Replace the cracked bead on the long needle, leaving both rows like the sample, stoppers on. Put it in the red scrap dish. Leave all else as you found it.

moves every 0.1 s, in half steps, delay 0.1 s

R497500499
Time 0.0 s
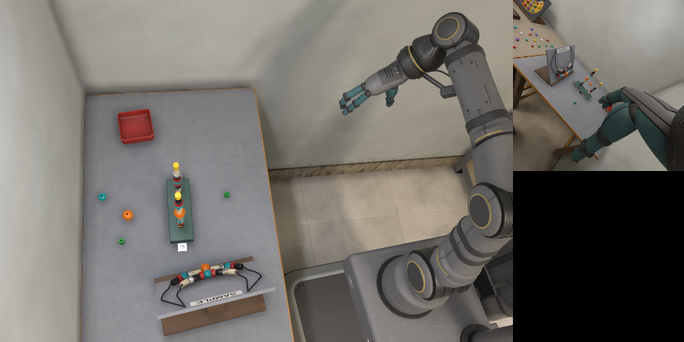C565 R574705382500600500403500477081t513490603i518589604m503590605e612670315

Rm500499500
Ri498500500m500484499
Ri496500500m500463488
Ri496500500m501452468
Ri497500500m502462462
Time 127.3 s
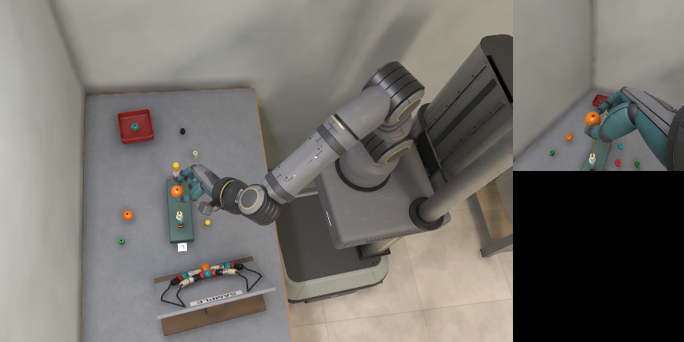C565 R479741343435574485477500597011t513524604i513556606m506538553e573674369

R500530500
R500542502
R500560502
R498572502
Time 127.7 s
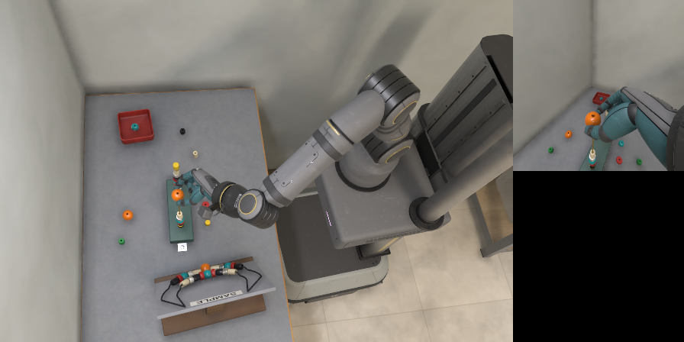C565 R479747343435574485477500597011t513524604i513556606m506538553e570675367

R498580502
R500582502
R500580502
R500576502
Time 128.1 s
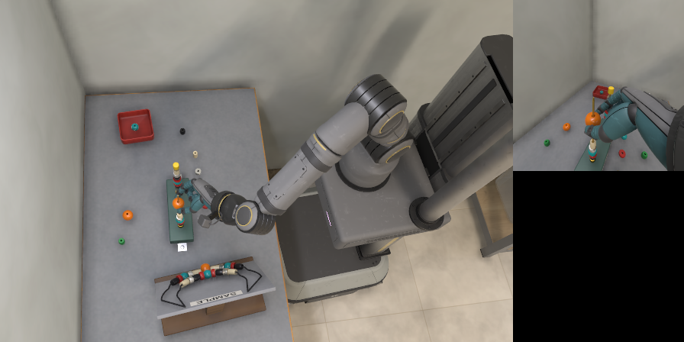C565 R479759343435574485477500597011t513524604i513556606m506538553e565678364

R500560502e479522475
R500542502
hold
R500508500
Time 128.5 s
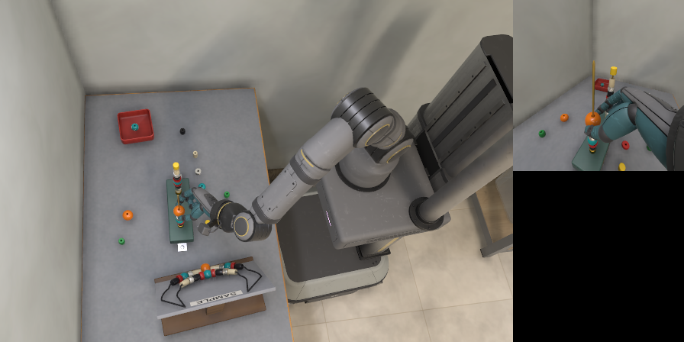C565 R479771343435574485477500597011t513524604i513556606m506538553e561682359

hold
hold
hold
Rt501508498i501491497
R498500502t500503499i500497499
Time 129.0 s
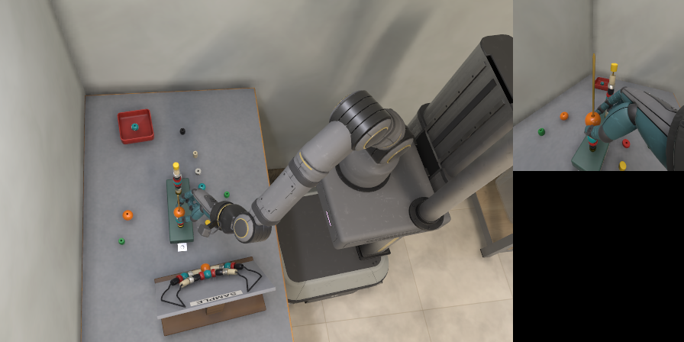C565 R479771343435574485477500597011t513524604i513556606m506538553e560682359

Rt500499500i500501500
Rt500499500i500502500
R500500502t500498500i500502500
R502500502t500498500i500502500
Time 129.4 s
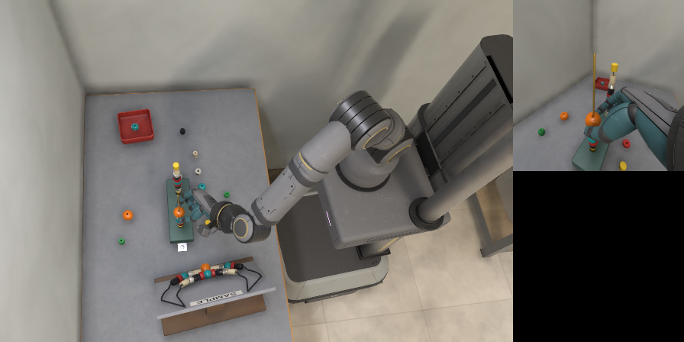C565 R479771343435574485477500597014t513522605i513558605m506538553e560683359

R511496506t500494500i500505500m500500501
R525492509t500493500i500506500m500499504
R546484518m500500505
R559484530t500497500i500502500m500500505
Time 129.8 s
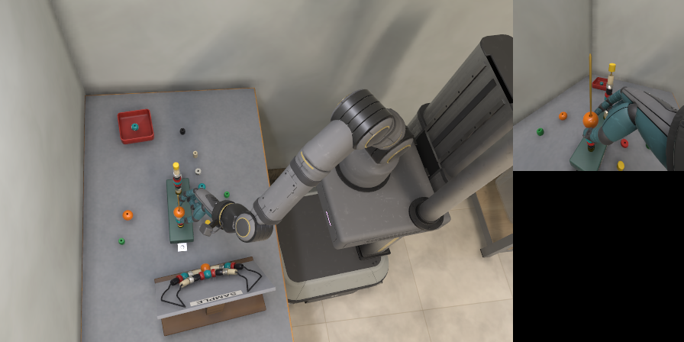C565 R481771343435574484477500597020t513517605i513562605m506538554e561682359

R550494553m500500505
R528512578
R507528604m500499504
R497536621
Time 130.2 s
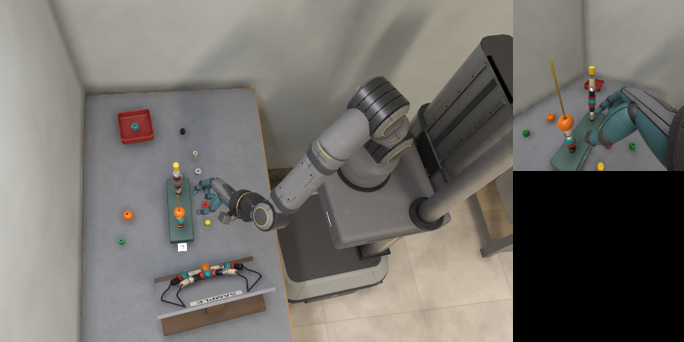C565 R489770353435574484477500597024t513514605i513564605m506537560e567677365

R494540628
R493540630
R493542630
R494542626
